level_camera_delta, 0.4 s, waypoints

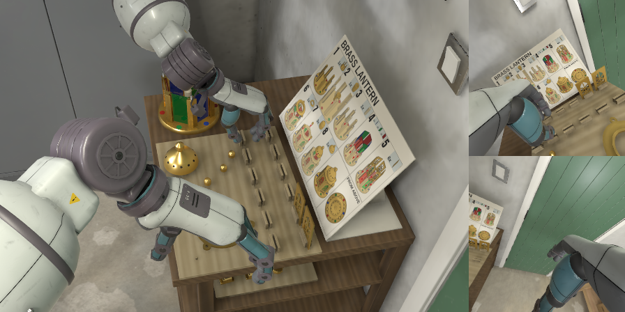R -22 681 405, 0 100 -1, 99 0 -13, 119, tips 21 -14 152, 30 130 154, 6 130 155. L 47 949 894, 5 100 2, -98 5 -21, 22, tips 21 -36 153, 29 -79 154, 6 -79 154. Base. Camera 1109, 1 75 66, 100 -2 0

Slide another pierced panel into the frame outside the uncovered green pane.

R500500500500500500500t500500500m500500500 L608502389499499500501t500500500i500500500m500500500 B500500500
